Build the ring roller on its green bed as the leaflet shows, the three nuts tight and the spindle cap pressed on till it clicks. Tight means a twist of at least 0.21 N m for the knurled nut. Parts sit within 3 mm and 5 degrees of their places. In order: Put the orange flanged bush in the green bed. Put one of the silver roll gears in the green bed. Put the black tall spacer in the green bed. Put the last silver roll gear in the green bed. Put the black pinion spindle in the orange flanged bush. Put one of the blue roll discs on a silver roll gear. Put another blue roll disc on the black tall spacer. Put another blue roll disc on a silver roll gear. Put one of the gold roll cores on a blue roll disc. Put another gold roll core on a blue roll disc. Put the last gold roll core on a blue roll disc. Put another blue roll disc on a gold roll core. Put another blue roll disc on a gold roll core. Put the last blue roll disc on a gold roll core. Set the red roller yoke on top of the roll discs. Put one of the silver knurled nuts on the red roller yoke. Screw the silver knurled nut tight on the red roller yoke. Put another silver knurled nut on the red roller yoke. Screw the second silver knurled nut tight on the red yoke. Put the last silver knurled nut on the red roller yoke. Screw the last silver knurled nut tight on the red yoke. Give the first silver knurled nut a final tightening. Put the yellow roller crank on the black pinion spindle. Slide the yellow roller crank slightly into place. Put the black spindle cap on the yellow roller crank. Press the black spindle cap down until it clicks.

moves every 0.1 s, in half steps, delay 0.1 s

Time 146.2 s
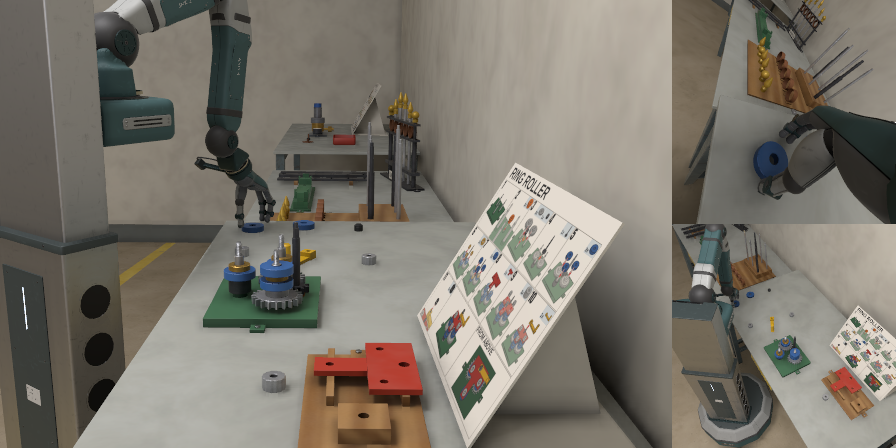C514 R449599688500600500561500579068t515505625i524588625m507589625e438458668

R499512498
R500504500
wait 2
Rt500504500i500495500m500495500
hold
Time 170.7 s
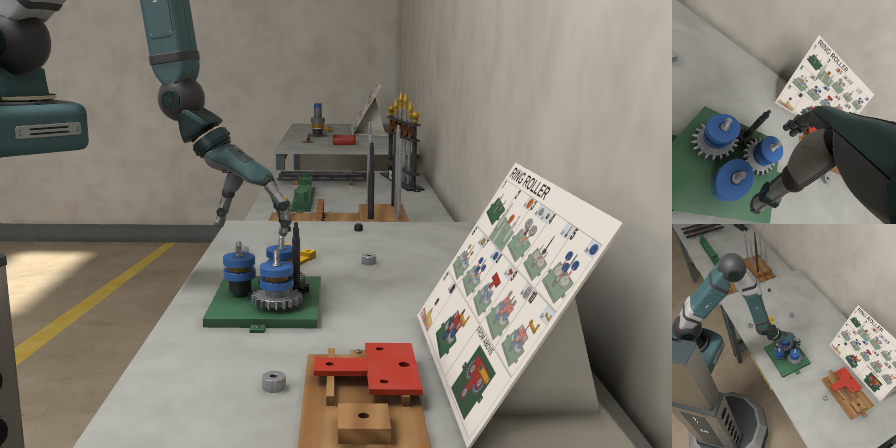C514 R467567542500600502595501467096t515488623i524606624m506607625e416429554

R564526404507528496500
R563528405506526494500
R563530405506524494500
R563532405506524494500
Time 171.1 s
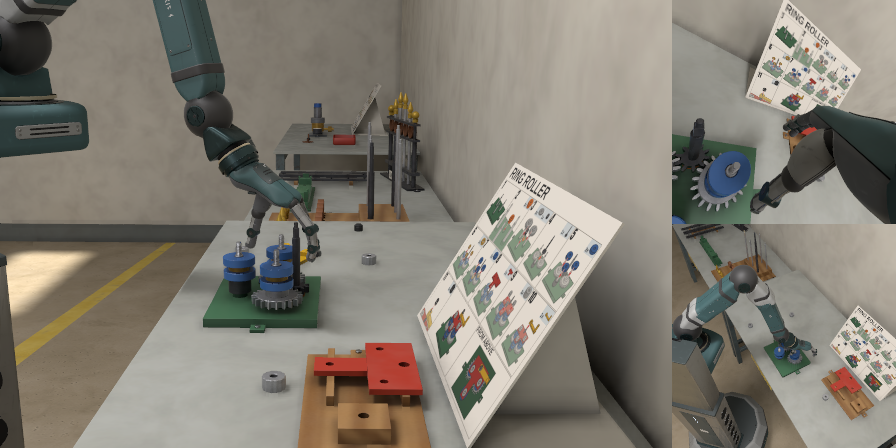C514 R480573523504600507587500450096t515488623i524606624m506606625e421437545

R563532405506524494500
R563530405506522494500
R563530405506520494500
R563530405506520494500
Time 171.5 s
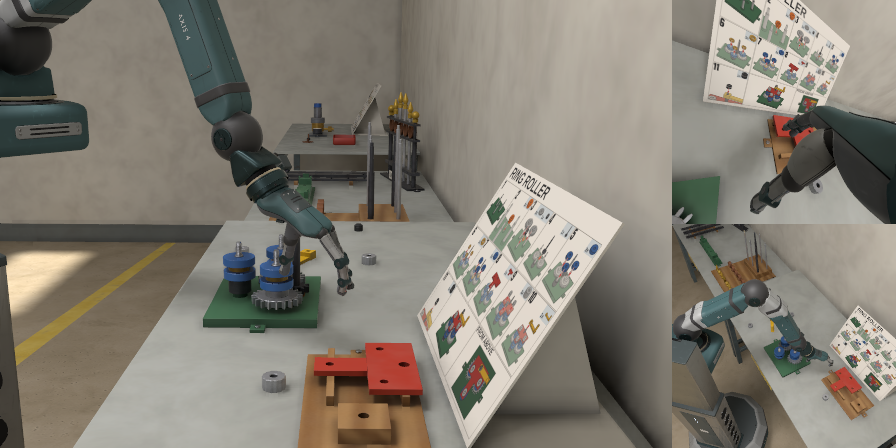C514 R496580502509599512576501435096t515488623i524606624m506606625e427452533

R562532408506520494500
R561532406506520494500
R561530411506518494500
R555528417506516494500
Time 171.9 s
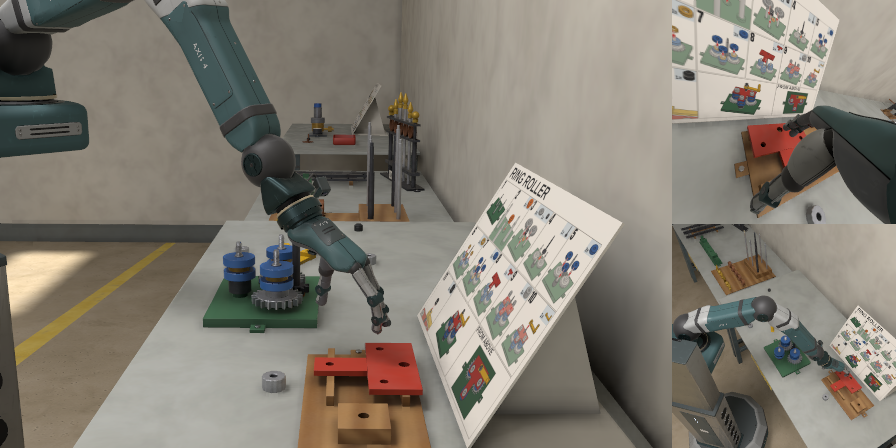C514 R509586484514598515567503425096t515488623i524606624m506606625e431468526

R546524432504514495500
R535518445502510496500
R524512465500506496500
R511506484
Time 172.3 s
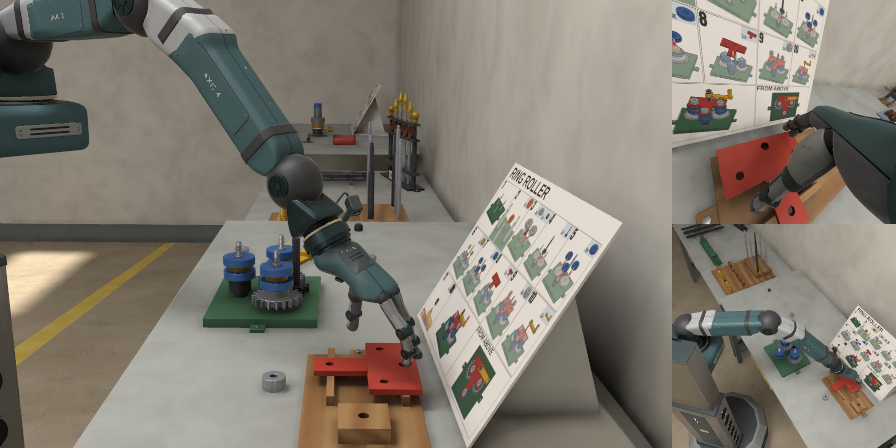C514 R516589473517597517561503421096t515488623i524606624m506606625e431479522

hold
R499500498500500500500
hold
hold
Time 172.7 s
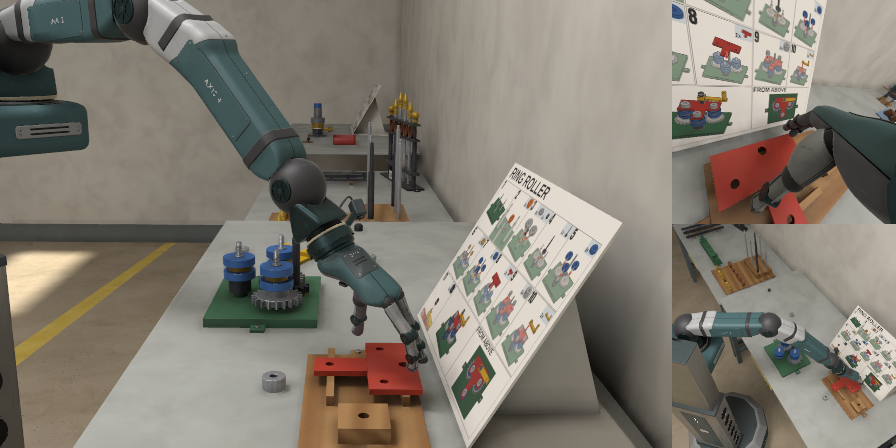C514 R517590472518597517560503420096t515488623i524606624m506606625e432482522

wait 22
Rt500499500i500502500m500501500
Rt500493497i499509496m500505498
Rt498485492i498514492m499513493
Rt500481487i498521485m498518487
Rt503483487i498517487m498518486
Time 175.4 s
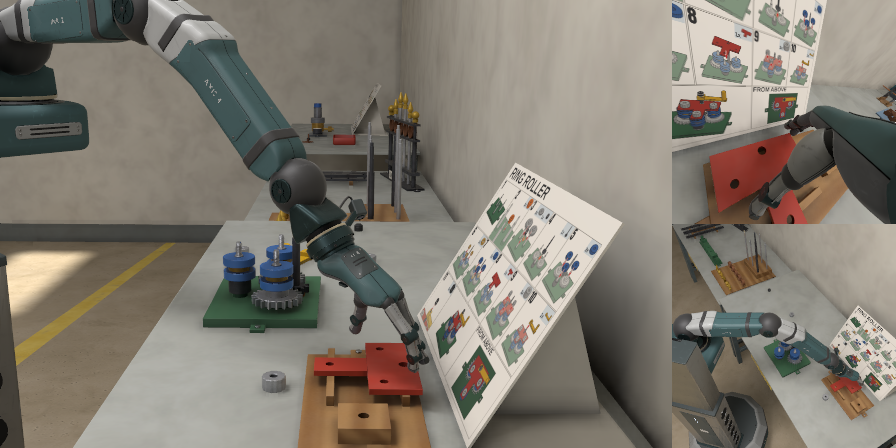C514 R517590472518597517561503420096t515481620i523612622m506611623e432482522

Rt502489491i499511490
Rt499495495i500505494m499507494
Ri500502497
Rm500501499
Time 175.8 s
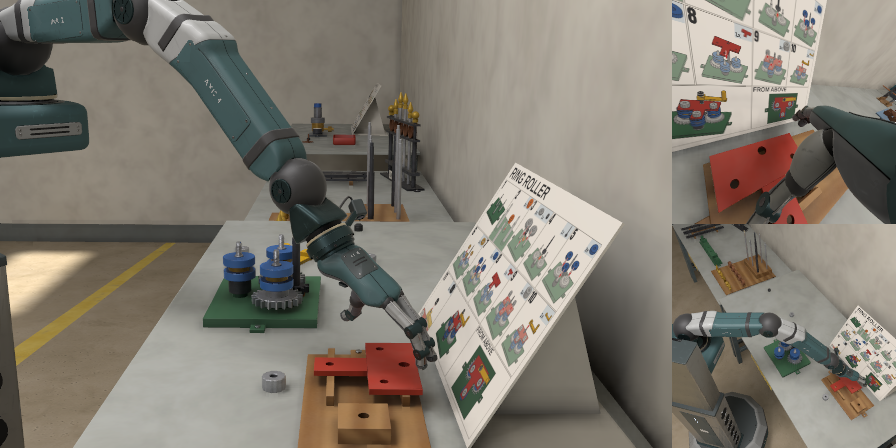C514 R517590472518597517561503420096t516464608i521629608m504629609e432482522

R499510498t500500499
R496524498
R496538498
R499540498
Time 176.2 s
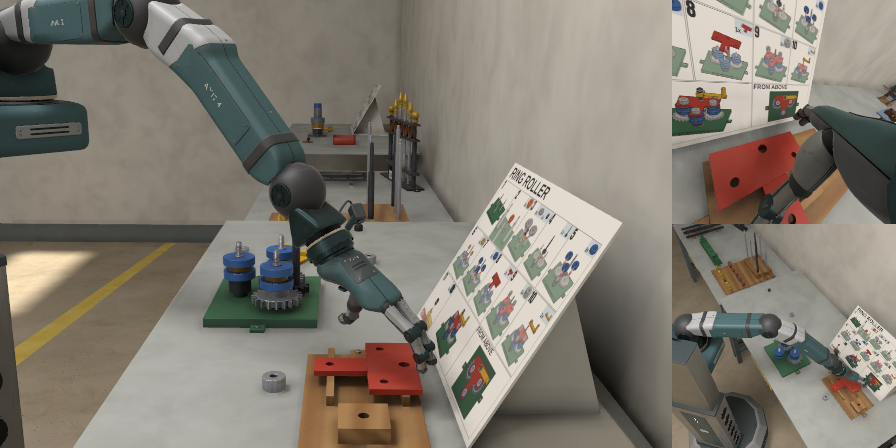C514 R516593471517597517560503420096t515464606i521630607m504630608e432486521

R497536499
R497528499
R499516498
hold
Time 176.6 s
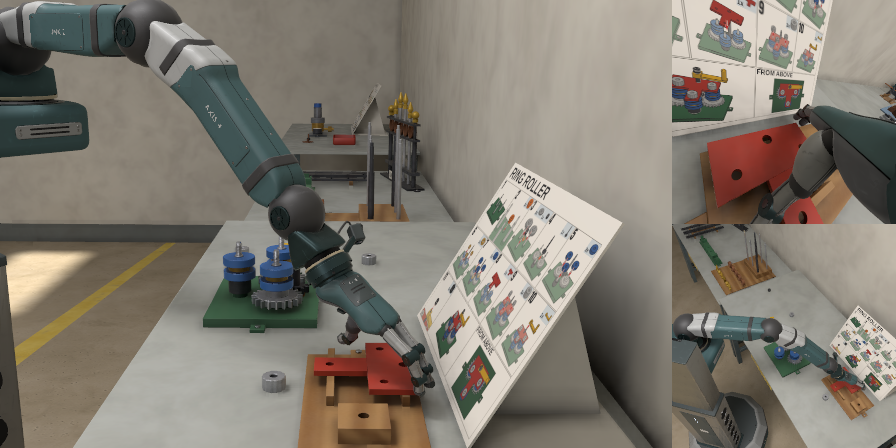C514 R516600471517597516560503420096t515464606i521630607m504630608e432492521

R500500500
hold
Rt500501501i500499501m500499501
Rt500504505i500495504m500495504
Rm500495504
Ri500495504m500495504
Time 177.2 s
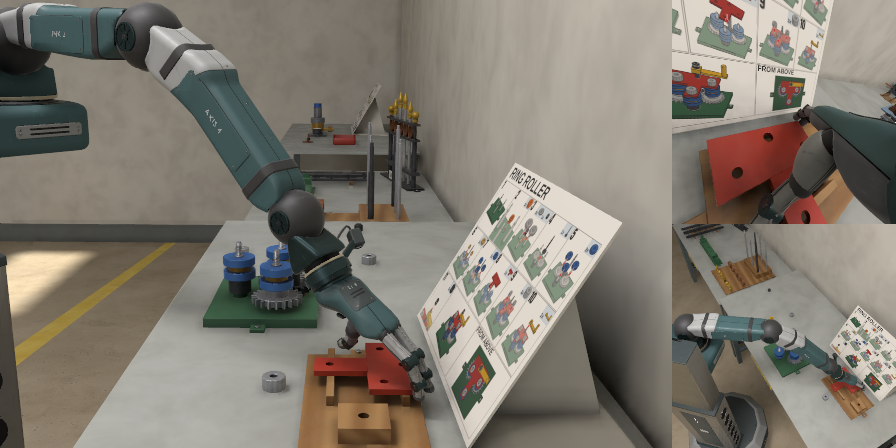C514 R516600471518597516560503420096t515465607i521629608m504629609e432492521

Rt500503503i500501499m500496504
Rt500503502m500501499
Rt500504502i499502498m500501499
hold
Rt500503502
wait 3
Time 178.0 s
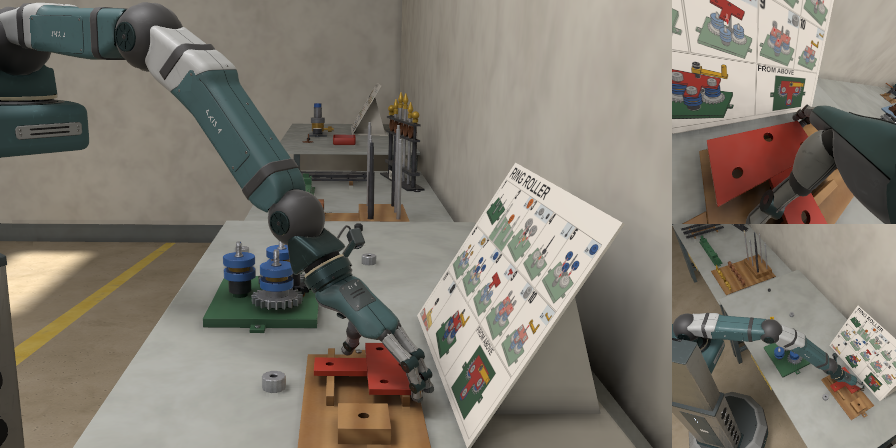C514 R516600471517597516560503420096t515473615i521628608m504627612e432492521

Rt500498498i500498501m500499500
Rt500506503i499493504m500496502
Rt500517508i499488507m500492503
Rt501523510i499485508m500490504
Rt501520507i499487506
Rt501515504i499488505m501493503
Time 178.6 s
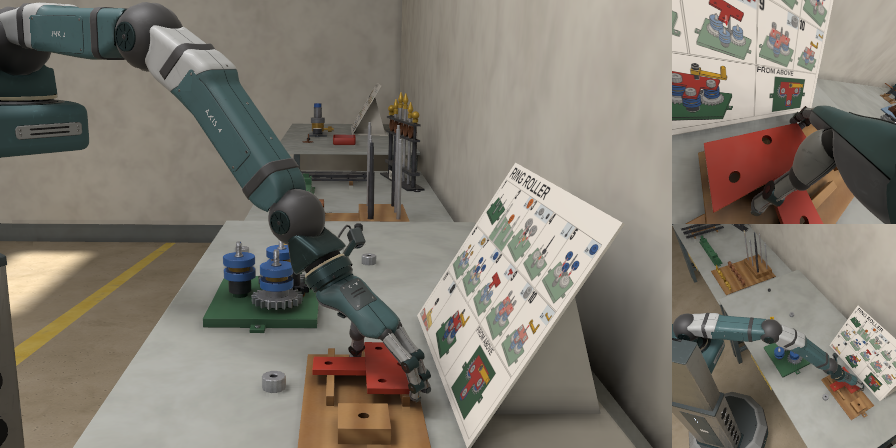C514 R517600471518597516560502420096t516489622i522619614m503621614e432492521

Rt499512503i499490504m501492503
Rt499512502i498489504m501491504
Rt499513502i498488505m501488505
Rt500514501i498488505m501488505
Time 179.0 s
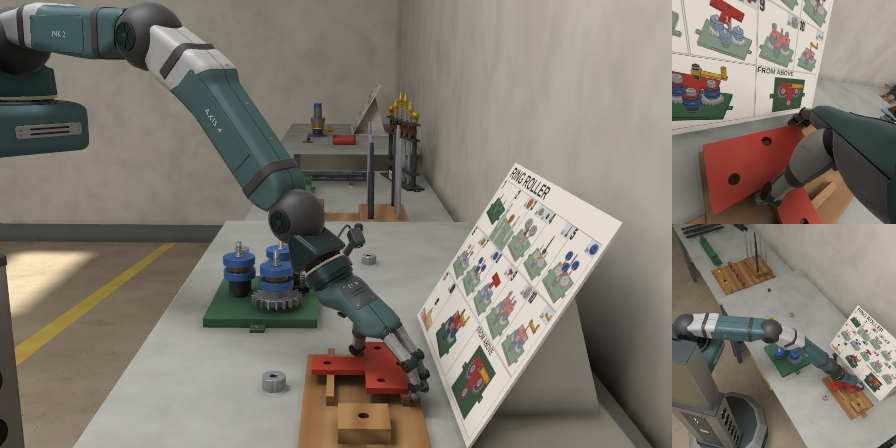C514 R517600471518597516561502421096t515494624i523615616m503620615e432492521

R497502502t501516501i497487505m501486505
Rt501517501i497487505m501486505
Rt501518502m501486505
R498500504t502518502
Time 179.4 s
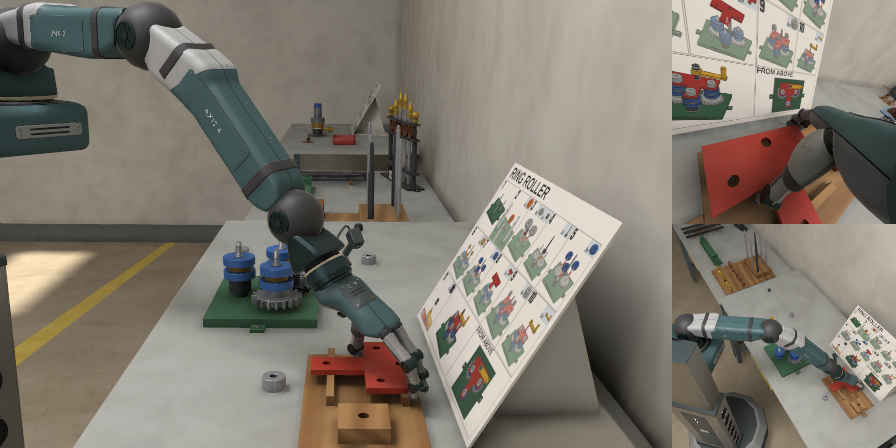C514 R517600471519597515561501421096t514495623i524612618m503618617e432491521

R498498504504502502500i496488504
R498492504
R498486504
R498478504
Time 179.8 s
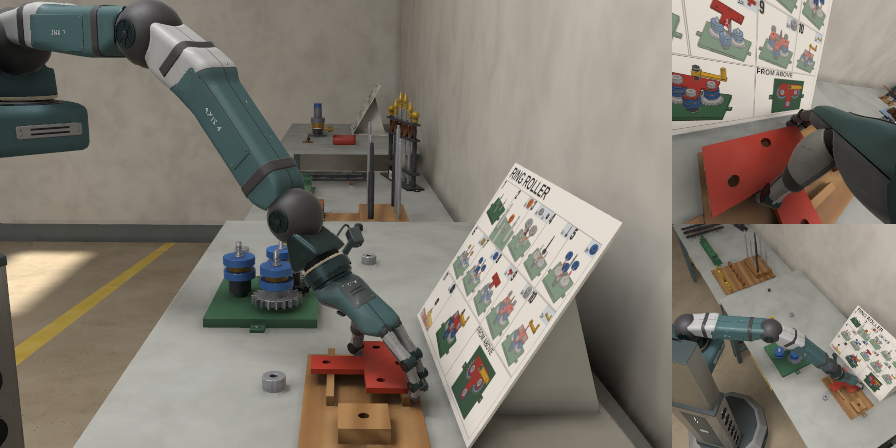C514 R516599471518597515561501421096t514495623i523612619m503618618e432490521

R499468503t503518501
R496454500t503522501i496486504m502485504
R494440501t503524502i496487504
R476430507
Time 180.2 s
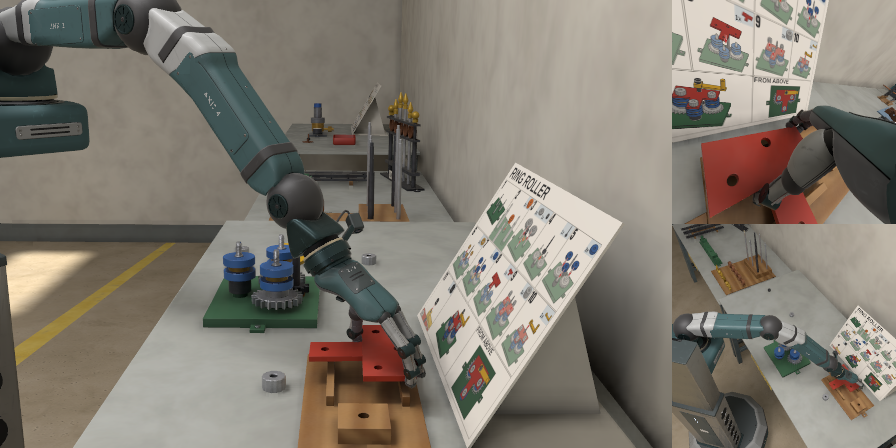C514 R516593471518597516560502420096t516494623i523610620m501616619e432486521

R454430513501504502500
R429438521t501526502i496489503m504487503
R411452527501506502500
R401458533501506502500
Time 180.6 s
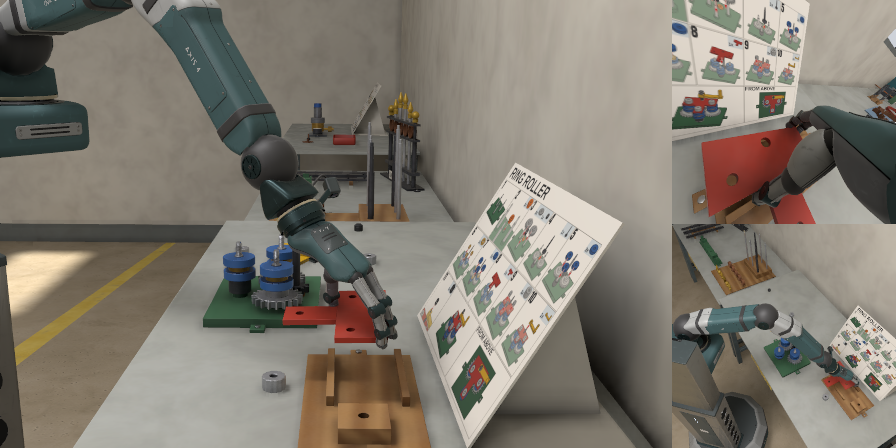C514 R505581474518597516559502419096t516494624i522610620m501616620e428468522

R395462534503508501500
R392460533501508502500
R394462532501508502500t500525501m505486503
R394460532501508502500
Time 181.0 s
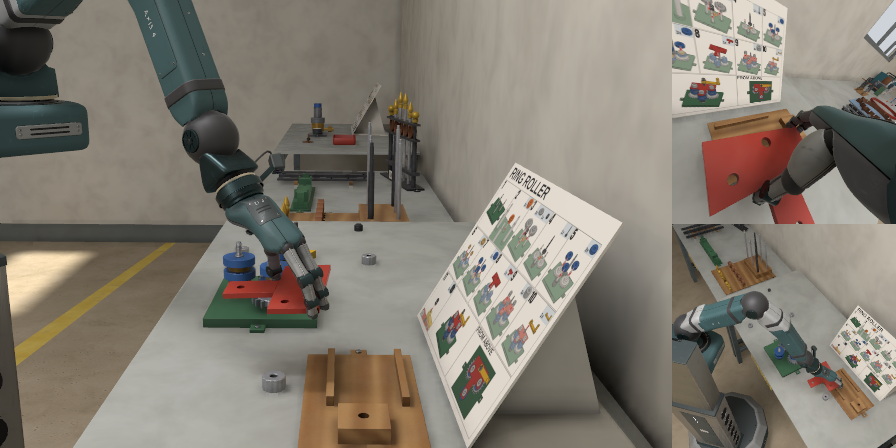C514 R484574480519597515554502416096t516494624i522611620m501616620e420450524

R394462532501510502500
R393462530501510502500
R394462532501510502500
R395462531502512503500
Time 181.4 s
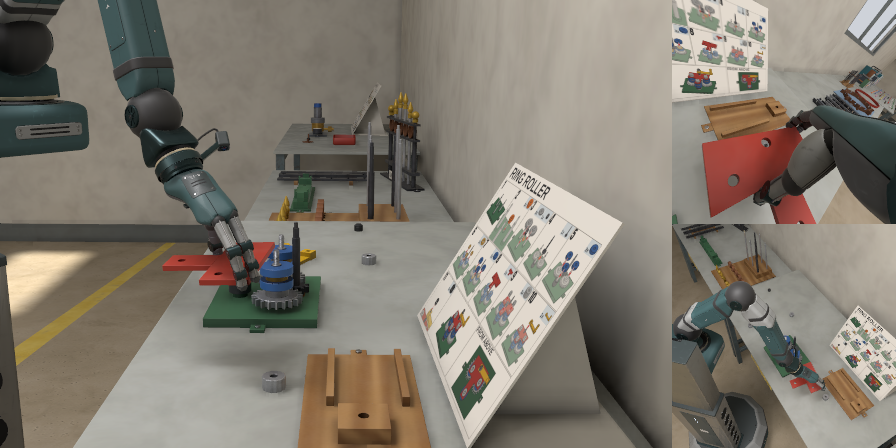C514 R462567486521597513548501412096t515494624i522611620m501617620e409437526

R397464530504512502500i495489503m506486503
R405466528501512502500
R416470524501510502500
R431476520501510502500
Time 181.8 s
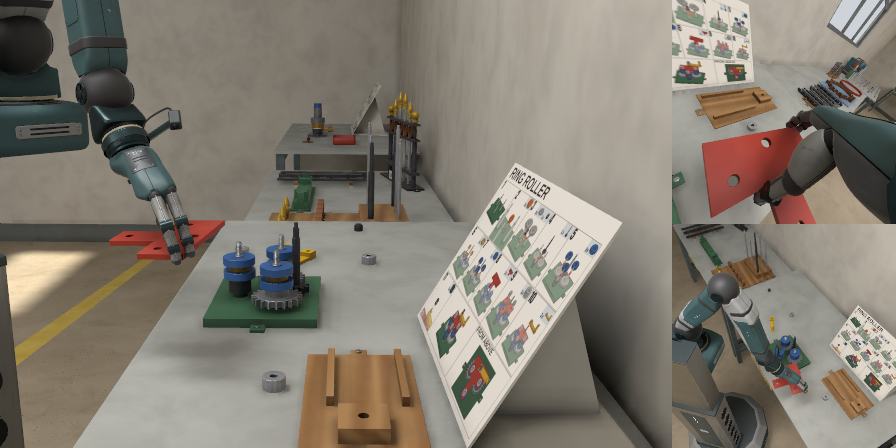C514 R442560492521597512541502409096t515495624i522611620m502617620e398427530

R445480516501510502500
R462486511
R481490504
Rt501526501m506486502
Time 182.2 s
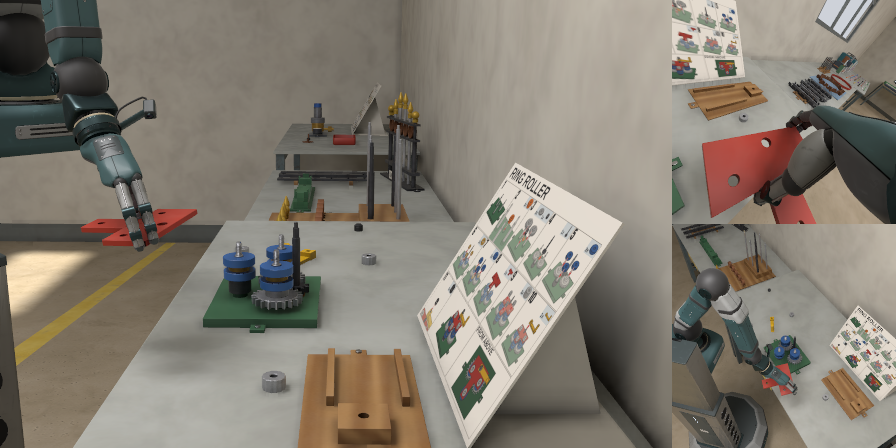C514 R432557495522597511536502407096t515495624i522611620m502617620e392422533

hold
hold
hold
R501496502
hold
